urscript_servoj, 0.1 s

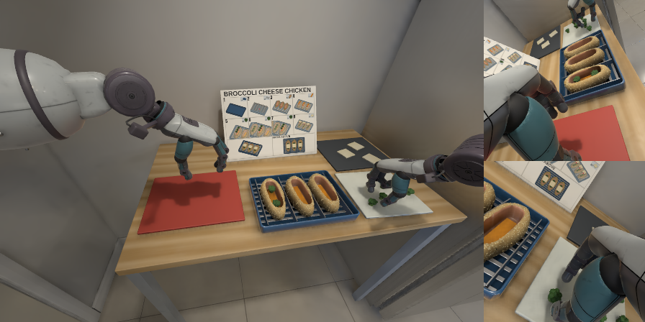R joints -6 75 36 125 63 -63 28, 567 -500 920, -1 0 -100, 100 0 -1, 20, tips 21 30 153, 23 86 155, 8 54 93. L joints 134 47 -101 115 103 -50 -8, 639 35 1029, -1 1 -100, -29 96 1, 67, tips 22 -14 153, 30 -101 155, 6 -102 155. Torso joints 404. Base. Camera 232 -13 1368, 78 -11 -61, -14 -99 0
servoj([-0.1039, 1.3029, 0.6250, 2.1808, 1.0973, -1.1073, 0.4931]) # right
rq_move(213) # right
set_thumb([0.021, 0.030, 0.153]) # right
set_index([0.023, 0.086, 0.155]) # right
set_middle([0.008, 0.054, 0.093]) # right
servoj([2.3304, 0.8282, -1.7581, 2.0121, 1.8035, -0.8645, -0.1478]) # left
rq_move(111) # left
set_thumb([0.022, -0.014, 0.153]) # left
set_index([0.030, -0.101, 0.155]) # left
set_middle([0.006, -0.102, 0.155]) # left
set_torso([0.404])
set_base([0.000, 0.000, 0.0000])

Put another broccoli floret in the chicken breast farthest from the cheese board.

servoj([-0.1121, 1.2972, 0.5823, 2.1751, 1.0543, -1.0610, 0.4942]) # right
rq_move(206) # right
set_thumb([0.022, 0.028, 0.153]) # right
set_index([0.022, 0.088, 0.155]) # right
set_middle([0.009, 0.054, 0.092]) # right
servoj([2.3306, 0.8289, -1.7579, 2.0130, 1.8037, -0.8644, -0.1477]) # left
rq_move(110) # left
